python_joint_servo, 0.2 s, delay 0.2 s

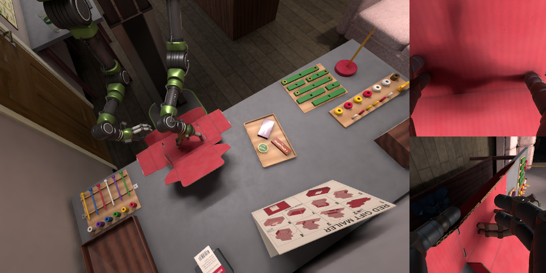R joints 28 -4 107 22 -108 -107, 413 -225 854, 10 88 -47, 2 47 88, 40, tips 0 -30 146, 12 27 146, -12 27 146. L joints -37 30 61 -39 -101 -68, 570 -56 798, 11 -3 -99, 23 97 0, 116, tips 0 66 146, 12 -69 146, -12 -65 147. Torso joints 620. Base. Camera 1036 -100 1813, -41 11 -91, 49 86 -11
right.servo_j([0.493, -0.073, 1.859, 0.389, -1.888, -1.870])
right.gripper.move(0.040)
right.move_thumb(0.000, -0.030, 0.146)
right.move_index(0.012, 0.027, 0.146)
right.move_middle(-0.012, 0.027, 0.146)
left.servo_j([-0.647, 0.516, 1.068, -0.684, -1.758, -1.182])
left.gripper.move(0.116)
left.move_thumb(0.000, 0.066, 0.146)
left.move_index(0.012, -0.069, 0.146)
left.move_middle(-0.012, -0.065, 0.147)
torso.move(0.620)
base.move(0.000, 0.000, 0.000)

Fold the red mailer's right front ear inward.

right.servo_j([0.380, 0.007, 1.822, 0.398, -1.885, -1.747])
right.move_thumb(0.000, -0.030, 0.145)
right.move_index(0.012, 0.028, 0.146)
right.move_middle(-0.012, 0.028, 0.146)
left.servo_j([-0.651, 0.515, 1.055, -0.692, -1.749, -1.173])
left.move_thumb(0.000, 0.067, 0.146)
left.move_index(0.012, -0.066, 0.148)
left.move_middle(-0.012, -0.066, 0.147)
